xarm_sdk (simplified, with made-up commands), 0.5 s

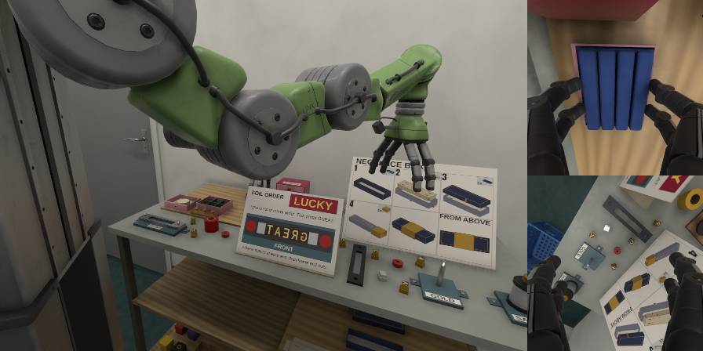R 635 36 279, 0 0 -100, 0 100 0, 126, tips 18 -74 147, 18 74 147, -18 74 147, -18 -74 147. L 442 631 45, 0 0 -100, -64 -77 0, 77, tips 18 47 147, 18 -46 147, -18 -46 147, -18 47 147. Base. Camera 142 -448 456, 27 92 -28, 96 -28 1
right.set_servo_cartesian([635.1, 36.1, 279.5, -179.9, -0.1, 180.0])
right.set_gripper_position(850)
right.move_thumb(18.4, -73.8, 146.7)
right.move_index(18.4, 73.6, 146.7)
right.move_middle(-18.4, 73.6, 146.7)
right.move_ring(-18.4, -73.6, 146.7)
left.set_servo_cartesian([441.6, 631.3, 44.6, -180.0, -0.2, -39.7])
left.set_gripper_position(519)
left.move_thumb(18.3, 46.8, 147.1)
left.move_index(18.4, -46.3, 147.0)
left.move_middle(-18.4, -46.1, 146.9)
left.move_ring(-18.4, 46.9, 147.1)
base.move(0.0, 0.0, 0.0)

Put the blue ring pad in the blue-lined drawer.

right.set_servo_cartesian([635.5, 36.4, 279.3, -179.9, 0.0, 180.0])
left.set_servo_cartesian([440.8, 631.3, 44.7, -180.1, -0.2, -39.7])
left.set_gripper_position(570)
left.move_thumb(18.3, 50.9, 147.1)
left.move_index(18.4, -50.5, 147.2)
left.move_middle(-18.4, -50.2, 147.1)
left.move_ring(-18.4, 50.8, 147.5)
